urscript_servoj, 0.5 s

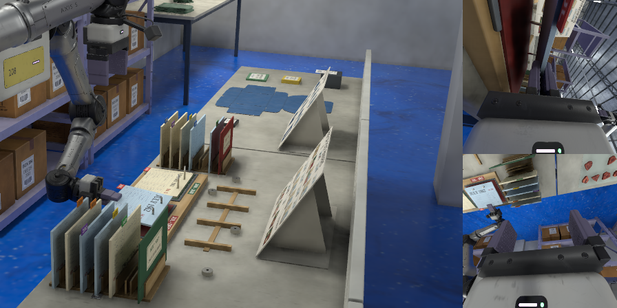R joints 106 60 -82 119 108 -105 62, 420 -280 540, 0 0 -100, 0 -100 0, 94. L joints 6 36 -87 104 -78 -83 21, 279 138 72, 99 1 -10, 10 0 99, 6. Torso joints 497. Base. Camera 922 -1574 862, -17 93 -33, 98 20 6
servoj([1.8511, 1.0390, -1.4295, 2.0685, 1.8872, -1.8330, 1.0821]) # right
rq_move(0) # right
servoj([0.1056, 0.6243, -1.5205, 1.8226, -1.3591, -1.4556, 0.3579]) # left
rq_move(240) # left
set_torso([0.497])
set_base([0.000, 0.000, 0.0000])

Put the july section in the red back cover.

servoj([1.8518, 1.0386, -1.4291, 2.0680, 1.8880, -1.8336, 1.0824]) # right
servoj([0.1148, 0.5996, -1.5404, 1.7351, -1.3657, -1.4506, 0.4137]) # left
rq_move(199) # left
set_base([0.000, 0.000, 0.0001])
